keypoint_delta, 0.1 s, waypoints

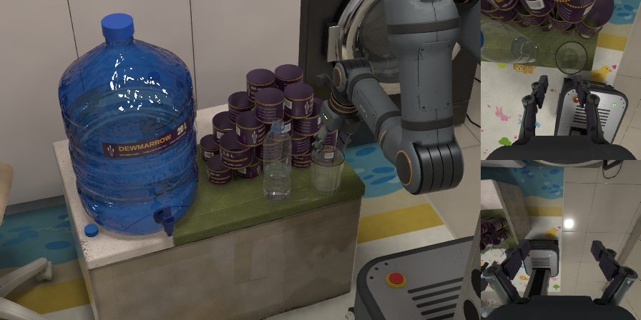R 524 780 1743, 0 100 0, 96 0 27, 106. L 182 1033 1305, -12 96 23, 89 0 45, 49. Camera 1581, -1 63 77, 100 2 0

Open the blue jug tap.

R499500500 L511495533549500523453501474
